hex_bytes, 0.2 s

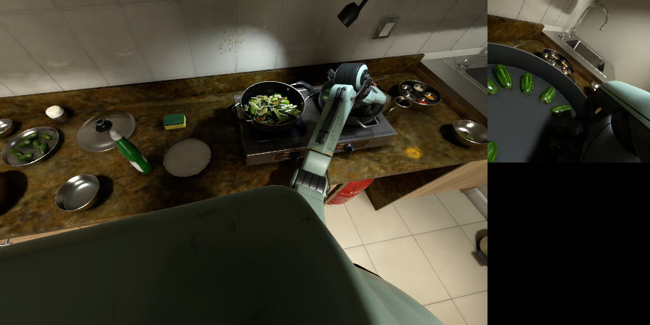R 450 536 561, 15 99 6, 94 -17 29, 16, tips 23 31 129, 23 80 131, 8 54 76, -13 52 67. Base. Head 76 58. Camera 1526, 0 85 53, 100 0 0

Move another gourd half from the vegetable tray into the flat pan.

8068356BE800800800DBF8008008008038158028007F68567FF7DE851800800800800800
